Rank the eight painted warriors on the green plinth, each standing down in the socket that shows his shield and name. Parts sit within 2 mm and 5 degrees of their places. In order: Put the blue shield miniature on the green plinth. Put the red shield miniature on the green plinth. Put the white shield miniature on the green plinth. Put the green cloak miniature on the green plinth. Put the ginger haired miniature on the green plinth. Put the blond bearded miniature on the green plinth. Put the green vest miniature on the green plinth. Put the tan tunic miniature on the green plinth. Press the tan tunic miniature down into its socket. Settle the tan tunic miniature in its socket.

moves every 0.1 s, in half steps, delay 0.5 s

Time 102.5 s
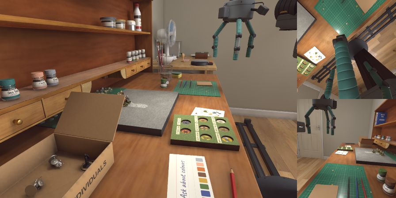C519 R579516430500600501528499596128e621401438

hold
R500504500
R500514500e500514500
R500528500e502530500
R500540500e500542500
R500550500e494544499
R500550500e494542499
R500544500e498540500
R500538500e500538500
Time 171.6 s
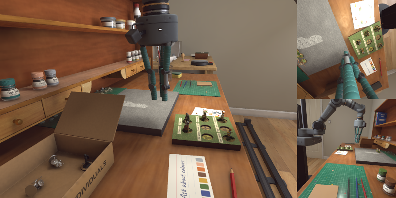C519 R504533371503600504599496515019e557443355

R456498549503428530500
R456500549506428531500
R453500551510430531500
R447498557512434530500
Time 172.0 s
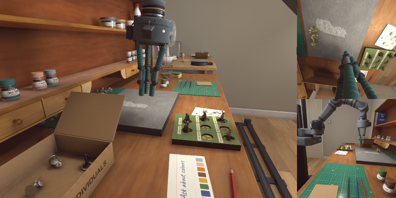C519 R494533381488599495574512567019e557446366

R444500561511450524500
R446500561507468517500
R457500544504484509500
R471502530
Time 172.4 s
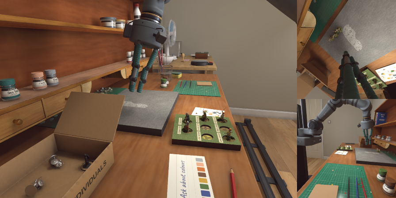C519 R484533392472595487524520595019e558450377

R484500515
R495500505
hold
hold
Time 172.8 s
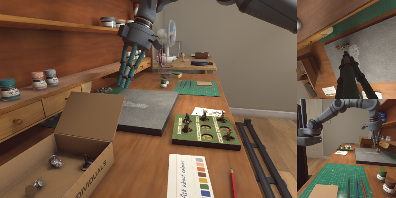C519 R473533405464591482488514598019e552463388

hold
R491512498498500502500
R485526497
R483538495
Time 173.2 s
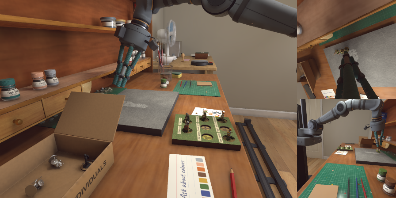C519 R470533408463591483487514598019e548470391

R482538491
R486532492
R489524496
R491518498
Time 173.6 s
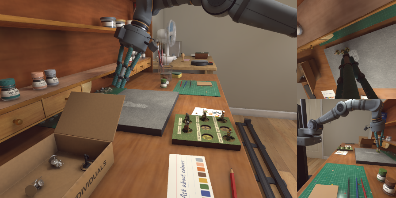C519 R469535407462591482487514598019e548470391

R494510499
R498504500
hold
hold
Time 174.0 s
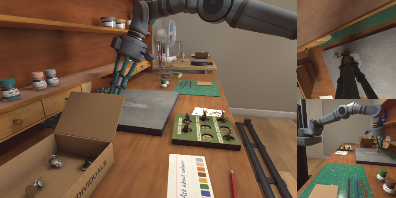C519 R466543406462591482487514598019e545475390

hold
R500500498500500500490
hold
R500500500
hold
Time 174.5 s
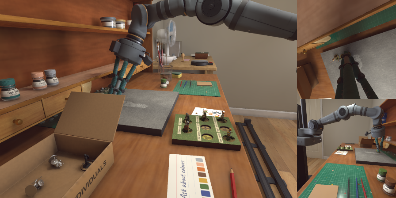C519 R465545405462591482487514598019e544476390

hold
R500502500500500500496
R500500500
R500498502
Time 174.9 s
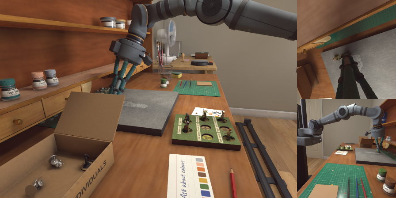C519 R465545405462591482487514598013e544476390

R500494502
R504488501
R507484503
R505488503
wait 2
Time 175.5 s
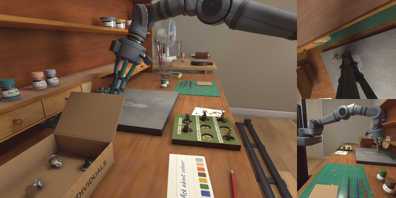C519 R465545405462591482487514598013e544476390

hold
hold
R503486504
R509470504
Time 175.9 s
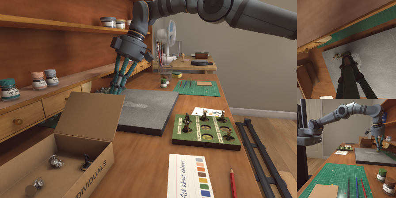C519 R466542406462591482487514598013e545475390

R527454501500504498500
R543450490497510496500
R556464471490530488500
R561486458484552479500
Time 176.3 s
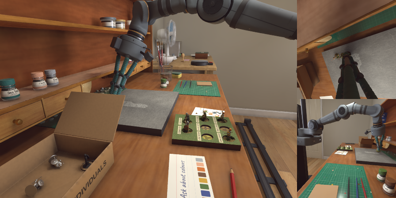C519 R466542406462591482487514598013e545475390

R555500457481564475500
R548502461483568473500
R546504465483570473500
R544504465485570474500
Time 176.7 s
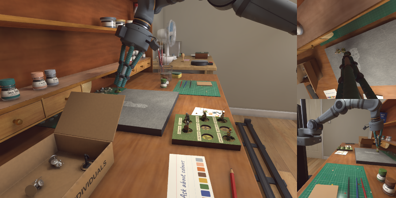C519 R472532405462591483495516599013e550466389

R544502465487572476500e512476467
R544500465489574476500
R545500467492576477500
R544502465494574479500
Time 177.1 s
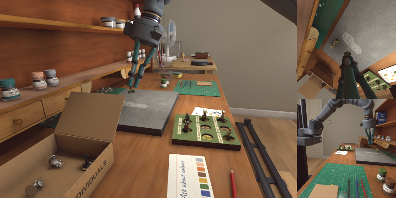C519 R484531396471595487545525586013e557452381

R544502465496574478500
R544500465496576480500
R544502465499576482500
R544502465501576484500
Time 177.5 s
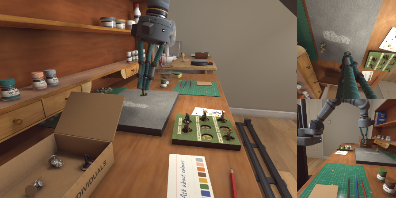C519 R495532388482598493590519538013e561445371

R545500467505576483500
R545500467505576483500
R542500466508576486500
R544500465510576486500
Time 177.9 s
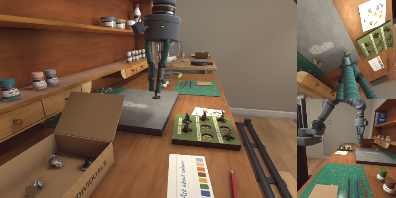C519 R504532381491600497599508489012e563441365

R544500465512576488500
R546502465514576489500
R554504460514570489500
R559508455515562491500
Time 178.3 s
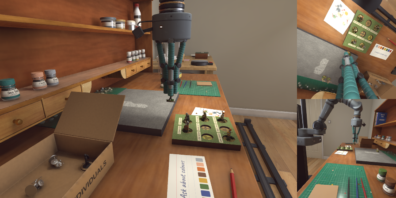C519 R514532374502600502577500436012e565438356

R550528460511540494500
R535550471506518497500
R518550487500506498500
R506538497
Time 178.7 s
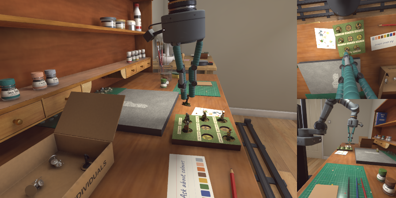C519 R524532366512599508530504405012e567436348

R500520500
R498508500
hold
hold
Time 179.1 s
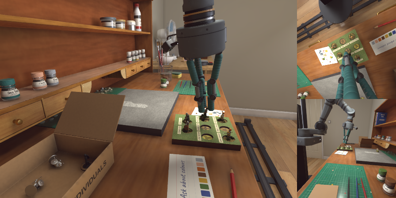C519 R534540359518598511505510401012e570435341

R500500500
hold
hold
R502502502498504500500
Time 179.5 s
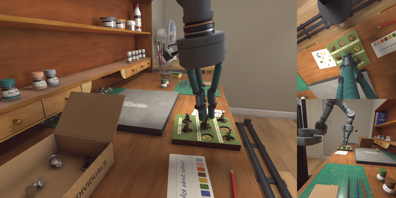C519 R534543359518598510505509401012e567436341

R502506502496508503500
R502506502
R502506502
R502504502502500498500
R502502502503500495500
R500502500506500487500
R497504496510502480500
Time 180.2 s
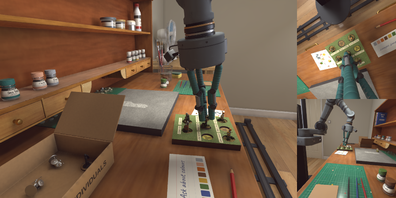C519 R534544359517598508501508400012e567436342

R493506495514502475500
R493506495512500477500
R496504499508500486500
hold
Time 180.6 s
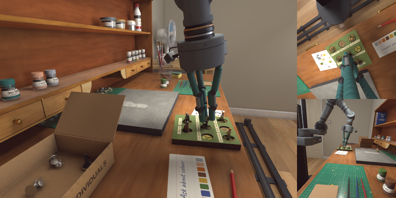C519 R535545359520598509501509400012e566436342

R500502500
hold
hold
R500502500500500500510
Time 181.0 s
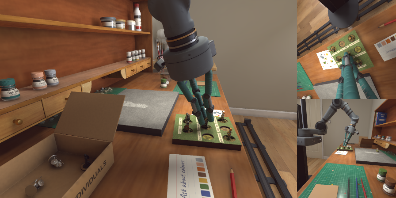C519 R533546358536592517502518402012e555442339

hold
hold
hold
hold
hold
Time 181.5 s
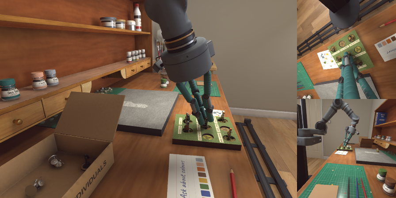C519 R533546358537591518502518402012e553443339

R495488497
R489474496
R479456494498500500500
R467444496496496501500
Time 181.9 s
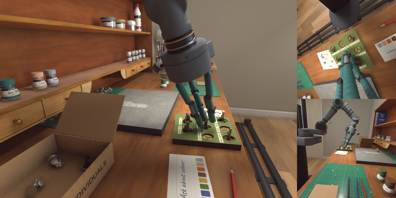C519 R533546358537591518502518402023e553444339

R452458513492474501500
R442480529484452503500
R447494534480438502500
R455500533478430502500
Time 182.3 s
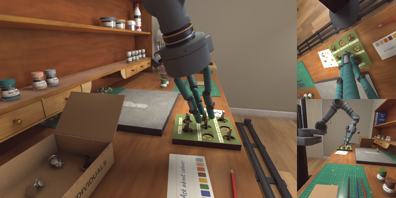C519 R532542358536591517502518402023e554443338

R460502528480426504500
R462502525483424505500
R462500525485424505500
R462500525487424505500
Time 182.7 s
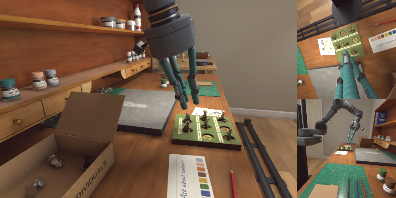C519 R521534361531593518527509404023e553444340

R462502527489424506500
R462502525491424506500
R462500525494422503500
R462500525497424505500
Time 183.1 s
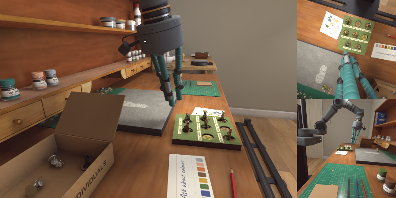C519 R512534367520596518574498433023e553444345

R462500527499424504500
R464500525503424504500
R462500525505422503500
R462500525507424503500
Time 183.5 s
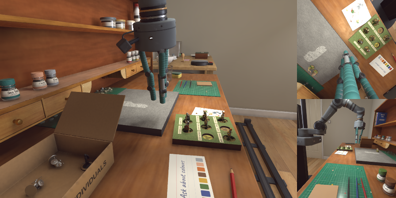C519 R504535373507598518599496486023e554444349

R462500527509424504500
R464500525511424504500
R464498525513424504500
R462498525515424503500
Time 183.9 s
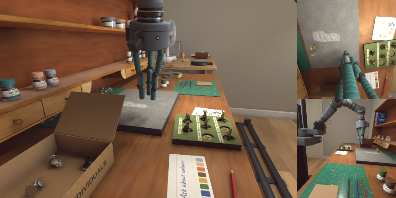C519 R495535378494598519590497544023e555444353

R460500528519426505500
R456500528521428504500
R448500536519436503500
R443500541517450503500
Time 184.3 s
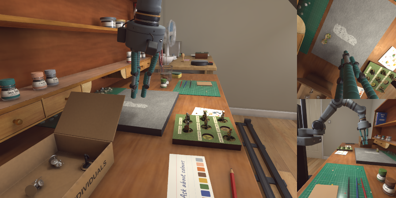C519 R486535385480596519544492589023e555445359

R451502533509472502500
R466500523
R482498513
hold
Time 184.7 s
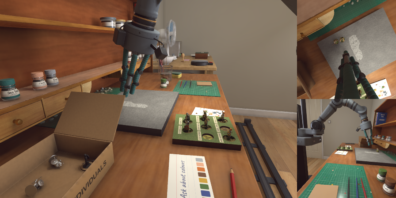C519 R477535390470593519498480598023e555447363

hold
hold
hold
R496506499502500500500
